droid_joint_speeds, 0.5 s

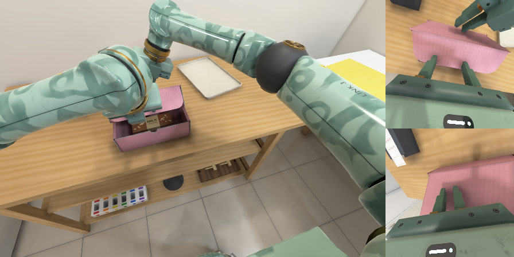R joints 99 10 -79 55 127 -91 70, 646 4 137, 1 47 -88, 0 -88 -47, 17. L joints 94 16 -77 114 98 -133 136, 526 21 164, 58 1 -82, 1 -100 0, 60. Torso joints 217. Base. Camera 193 -23 465, 60 -19 -78, -30 -96 0

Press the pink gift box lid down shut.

[-0.02, 0.04, -0.01, 0.09, -0.02, 0.03, 0.03, 0.84, -0.15, 0.01, -0.02, -0.04, -0.29, 0.10, -0.14, 0.46, 0.000, 0.000, 0.000, 0.000]
